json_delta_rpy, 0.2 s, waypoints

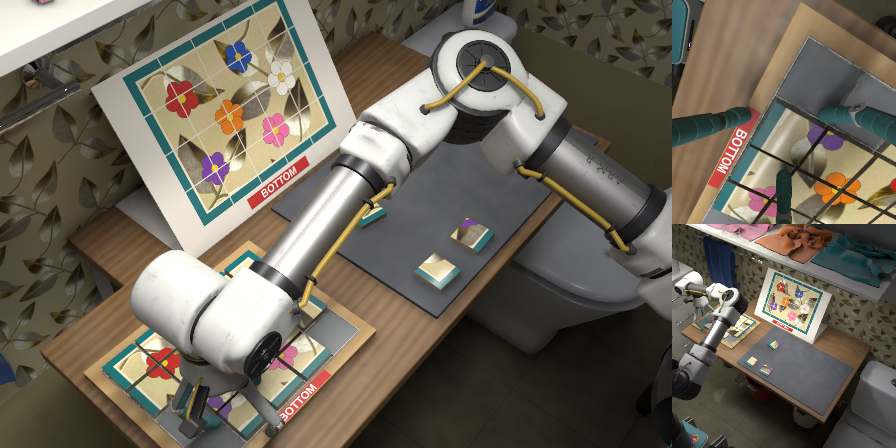R 529 90 32, -2 -16 -99, 99 -13 0, 70, tips 0 -41 199, 36 21 199, -36 21 199. Base. Camera 204 388 859, 36 -56 -74, -84 -55 1

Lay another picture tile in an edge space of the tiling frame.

{"arm": {"position": {"x": -0.4, "y": 0.5, "z": 7.0}, "rotation": {"roll": -0.1, "pitch": 0.1, "yaw": 0.0}, "grip": 0.41, "thumb": {"thumb_x": 0.0, "thumb_y": 0.0, "thumb_z": 0.7}, "index": {"index_x": 2.2, "index_y": 1.0, "index_z": 0.2}, "middle": {"middle_x": 0.3, "middle_y": -0.4, "middle_z": 0.2}}, "base": {"forward": 0.0, "left": -0.1, "turn_left": 0.0}}
